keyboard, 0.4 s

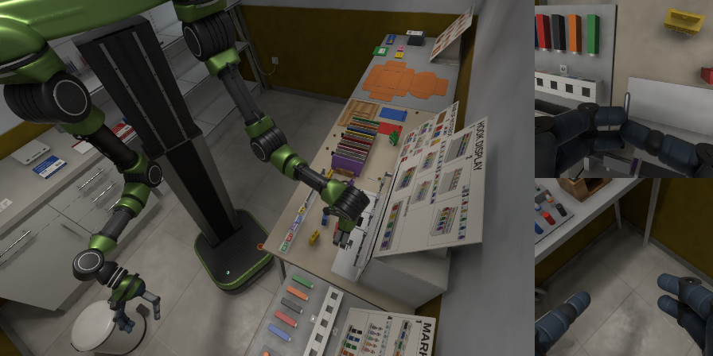R -481 802 130, 20 77 -61, -95 0 -31, 64, tips 0 -41 145, 12 40 146, -12 40 146. L 162 820 359, -16 94 -29, 47 33 82, 0, tips 0 5 127, 12 -7 130, -12 -7 130. Base. Camera 996, -9 77 63, 99 12 0

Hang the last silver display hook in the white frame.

L> d10 s5 thumb 0 1 1 index 0 1 -1
